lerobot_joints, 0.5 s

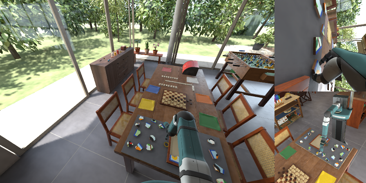R joints 6 79 85 -37 -53, 689 -89 786, 36 -53 -77, 84 55 1, 21, tips 15 22 124, 15 71 125, 6 44 72. Torso joints 778. Base. Camera 26 183 1744, 79 9 -61, 11 -99 0
{"j1.pos": 6.5, "j2.pos": 79.5, "j3.pos": 85.4, "j4.pos": -37.5, "j5.pos": -53.2, "grip.pos": 21, "thumb_x.pos": 14.8, "thumb_y.pos": 21.6, "thumb_z.pos": 124.1, "index_x.pos": 15.4, "index_y.pos": 70.8, "index_z.pos": 125.4, "middle_x.pos": 6.3, "middle_y.pos": 43.5, "middle_z.pos": 71.8, "t1.pos": 778.4, "forward.pos": 0.0, "left.pos": 0.0, "turn_left.pos": 0.0}

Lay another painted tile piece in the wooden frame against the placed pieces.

{"j1.pos": 8.2, "j2.pos": 77.2, "j3.pos": 79.8, "j4.pos": -17.9, "j5.pos": -23.4, "grip.pos": 5, "thumb_x.pos": 15.9, "thumb_y.pos": 32.3, "thumb_z.pos": 122.2, "index_x.pos": 16.3, "index_y.pos": 59.9, "index_z.pos": 123.5, "middle_x.pos": 6.3, "middle_y.pos": 43.6, "middle_z.pos": 66.9, "t1.pos": 778.4, "forward.pos": 0.1, "left.pos": 0.0, "turn_left.pos": 0.0}
